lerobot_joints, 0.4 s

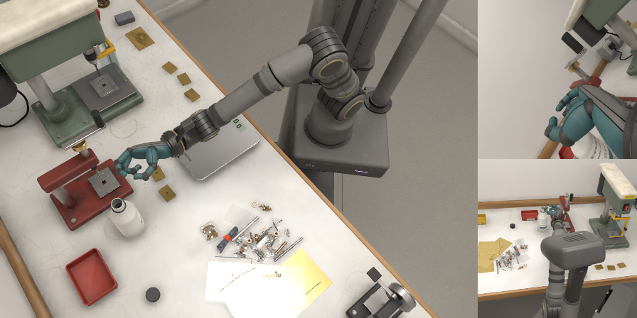R joints 49 21 -13 105 155 43 -59, 427 -472 206, 99 -12 11, -12 -99 -5, 6, tips 15 26 91, 15 53 92, 5 36 62. Torso joints 477. Camera 746 -218 953, -47 -4 -88, -12 99 2
{"j1.pos": 49.0, "j2.pos": 21.0, "j3.pos": -13.1, "j4.pos": 105.1, "j5.pos": 155.1, "j6.pos": 43.3, "j7.pos": -59.2, "grip.pos": 8, "thumb_x.pos": 14.9, "thumb_y.pos": 25.9, "thumb_z.pos": 90.6, "index_x.pos": 14.7, "index_y.pos": 53.1, "index_z.pos": 91.7, "middle_x.pos": 5.0, "middle_y.pos": 36.0, "middle_z.pos": 61.6, "t1.pos": 477.2}

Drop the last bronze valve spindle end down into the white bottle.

{"j1.pos": 50.4, "j2.pos": 10.5, "j3.pos": -14.5, "j4.pos": 113.9, "j5.pos": 148.9, "j6.pos": 43.0, "j7.pos": -56.0, "grip.pos": 7, "thumb_x.pos": 15.0, "thumb_y.pos": 25.9, "thumb_z.pos": 90.6, "index_x.pos": 15.2, "index_y.pos": 52.9, "index_z.pos": 91.6, "middle_x.pos": 5.0, "middle_y.pos": 36.2, "middle_z.pos": 61.8, "t1.pos": 477.2}
